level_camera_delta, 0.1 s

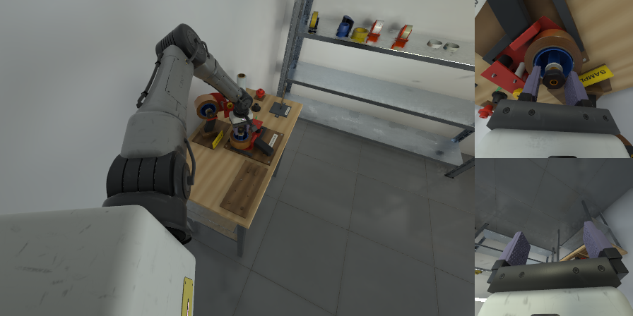R 447 366 -206, 6 99 10, -97 8 -23, 94. L 16 683 660, 0 100 0, -94 0 -34, 43. Base. Head 86 54. Camera 788, 0 81 58, 100 0 0

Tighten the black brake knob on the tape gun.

R500500500 L500501500500443500500 B500500500
